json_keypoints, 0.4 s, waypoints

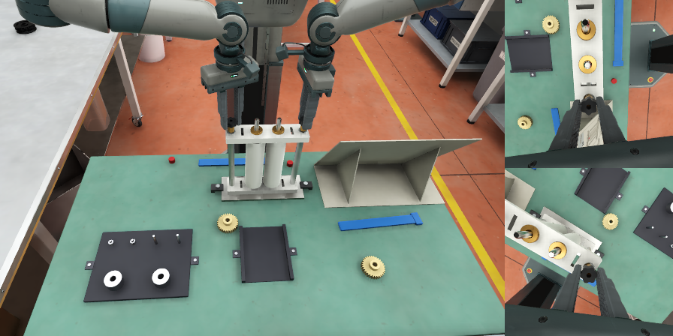R 445 -103 1051, 1 0 -100, 40 -92 0, 28. L 445 97 1051, 0 0 -100, -99 -11 0, 28. Base. Camera 1111 -111 1602, -67 7 -74, 7 100 4
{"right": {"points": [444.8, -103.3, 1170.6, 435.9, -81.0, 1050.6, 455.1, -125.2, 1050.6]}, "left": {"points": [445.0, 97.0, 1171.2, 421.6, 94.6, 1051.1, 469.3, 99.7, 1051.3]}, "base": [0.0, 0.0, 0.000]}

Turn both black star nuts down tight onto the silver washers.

{"right": {"points": [445.4, -101.8, 1170.7, 451.5, -94.0, 1050.7, 440.2, -110.6, 1050.8]}, "left": {"points": [444.2, 97.0, 1170.5, 434.5, 96.0, 1050.5, 454.6, 98.1, 1050.5]}}
